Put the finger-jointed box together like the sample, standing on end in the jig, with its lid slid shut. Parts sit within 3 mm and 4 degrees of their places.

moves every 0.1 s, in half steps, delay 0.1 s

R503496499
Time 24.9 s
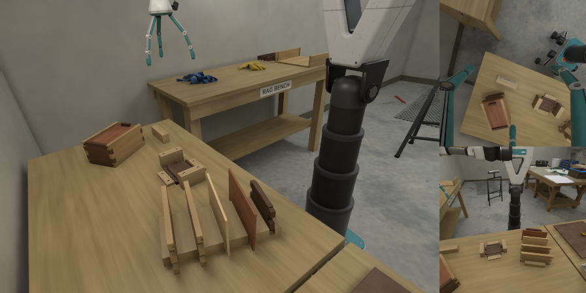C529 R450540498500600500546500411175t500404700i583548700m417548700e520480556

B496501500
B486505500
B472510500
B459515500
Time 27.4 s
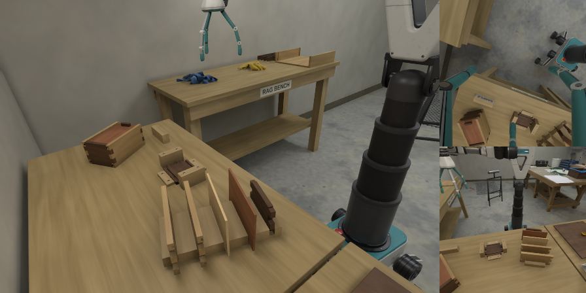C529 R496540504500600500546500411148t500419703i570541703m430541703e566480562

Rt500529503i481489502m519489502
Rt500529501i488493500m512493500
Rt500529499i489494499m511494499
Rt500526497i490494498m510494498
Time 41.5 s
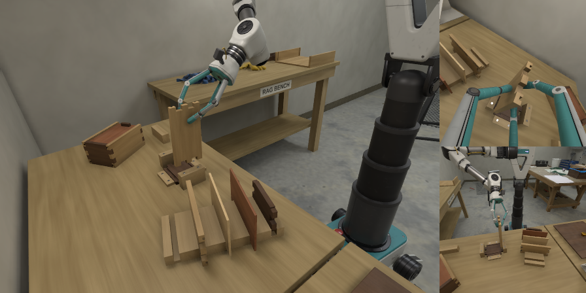C529 R476569411438565456442500581024t500493701i520513701m481514700e529483525

Rt500515494i499489498m503490498
R503496499499500502500t500517492i498488496m503487497
hold
hold
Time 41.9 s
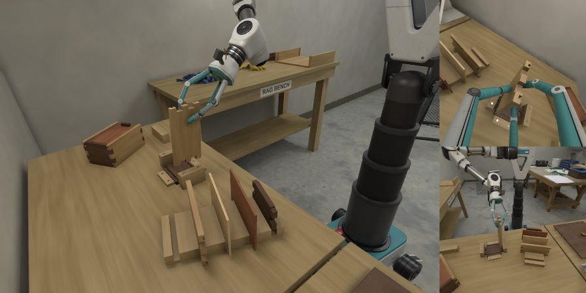C529 R476569411438564455442500581023t500493700i520512700m481514700e529484525

Rt500504498i499499500m499497500
R495500496498502495500t500507497i498499500m499495500
R481508493496504488500t500510496i497498500m499492500
R478522490495506485500t500513494i497495499m500490499
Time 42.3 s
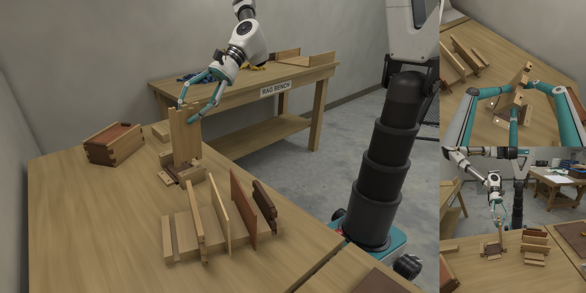C529 R475569411439565455442502582024t500493699i519515700m479513700e529483525

R484542490t500515494i498491499m501489499
R496554492498502495500t500517493i499487498m503488497
R504552495
R506548500
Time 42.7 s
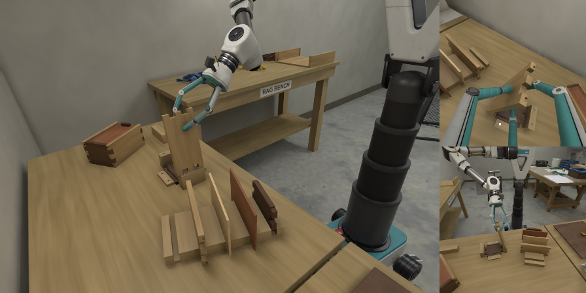C529 R473575410441567455444506583022t500494699i520515700m481512699e528486522

R504534499t500504500i499493498m499499500
Rt500506500i498489498m498498501
Rt500508499i496485496m497497501
R504504499t500512497i495483496m497496501
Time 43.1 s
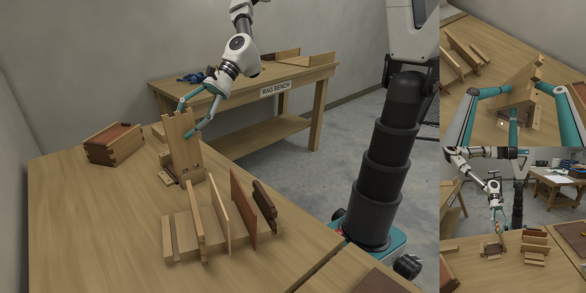C529 R473579409441567455444506583025t500492701i521514700m480512700e527488521

Rt500516495i493481496m499495501
R504500499t500520492i491480496m500495500
R504486501
R504472501502500501500
